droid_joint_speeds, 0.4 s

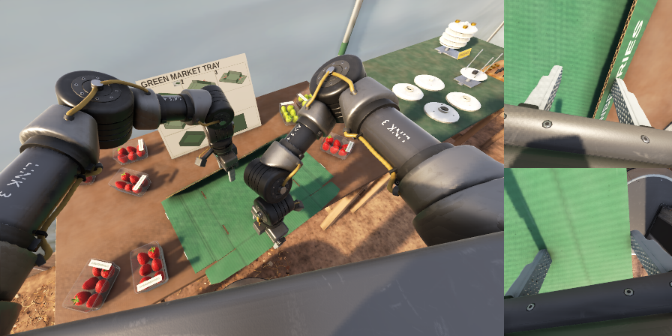R joints 86 3 -129 124 -58 -27 91, 322 -96 12, 5 2 -100, -91 -41 -5, 102. L joints 88 -6 -117 66 -64 11 99, 544 2 52, -3 -2 -100, 91 41 -4, 64. Torso joints 824. Base. Camera 119 -13 659, 57 -10 -82, -18 -98 0

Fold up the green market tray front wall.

[0.00, 0.00, 0.00, 0.00, 0.00, 0.00, 0.00, 0.09, -0.12, -0.08, -0.14, -0.35, 0.09, -0.01, -0.20, 0.42, 0.000, 0.000, 0.000, 0.000]
